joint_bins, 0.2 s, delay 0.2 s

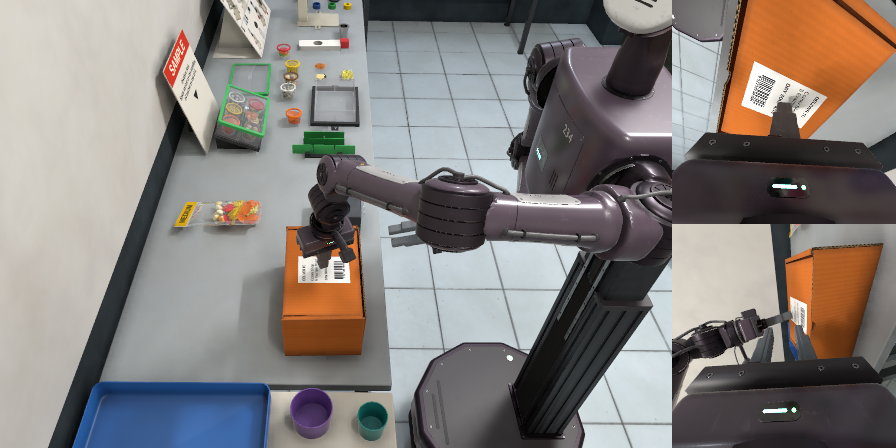R joints -10 19 -72 122 74 -14 -102, 391 -35 214, 97 2 -25, -24 -1 -97, 30. L joints 100 8 -121 75 -55 16 94, 549 -1 167, 6 -14 -99, 92 38 0, 0. Torso joints 819. Base. Camera 541 783 1078, -2 -70 -71, -100 1 2

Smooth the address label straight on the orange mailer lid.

118 130 130 137 125 134 122 70 123 126 126 125 131 126 127 1 129 128 128 128
